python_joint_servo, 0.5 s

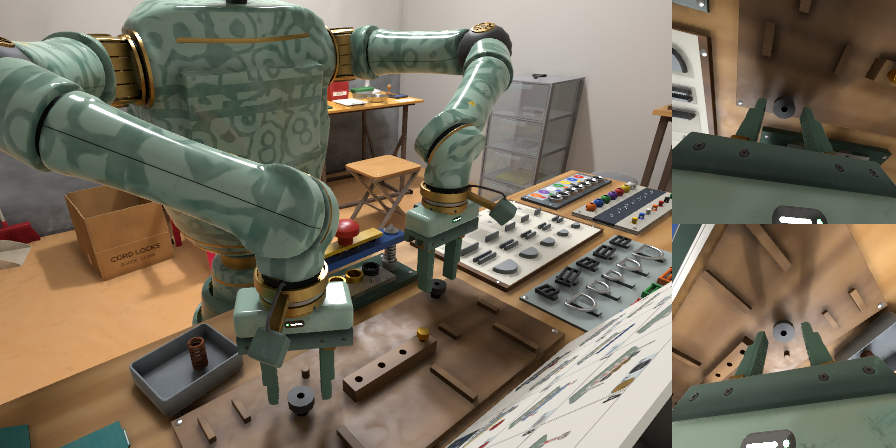R joints 107 33 -117 83 -104 80 -123, 561 -209 844, -2 0 -100, -54 -84 1, 46. L joints 105 20 -112 90 117 -82 91, 515 80 843, 0 0 -100, -2 -100 0, 46. Torso joints 264. Base. Camera 857 -382 1199, -71 55 -43, 62 78 -2
right.servo_j([1.867, 0.570, -2.040, 1.457, -1.809, 1.403, -2.146])
right.gripper.move(0.046)
left.servo_j([1.824, 0.347, -1.952, 1.575, 2.043, -1.437, 1.595])
left.gripper.move(0.046)
torso.move(0.264)
base.move(0.000, 0.000, 0.000)

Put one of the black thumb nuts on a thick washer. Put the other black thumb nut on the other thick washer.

right.servo_j([1.843, 0.565, -2.041, 1.446, -1.816, 1.383, -2.137])
left.servo_j([1.799, 0.341, -1.956, 1.559, 2.019, -1.421, 1.587])
